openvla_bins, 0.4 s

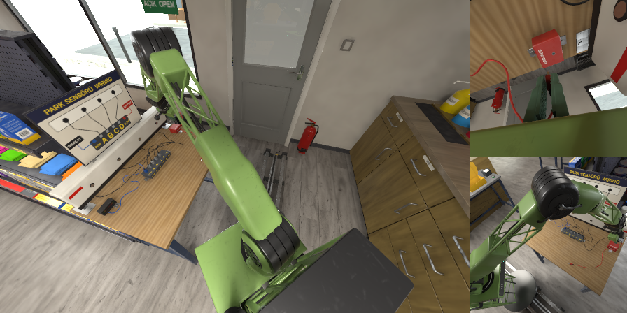R -451 -269 1146, 4 32 95, -93 -33 15, 10. Base. Camera 1652, 0 -65 -76

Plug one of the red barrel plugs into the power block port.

112 137 150 150 142 104 0 128 128 128
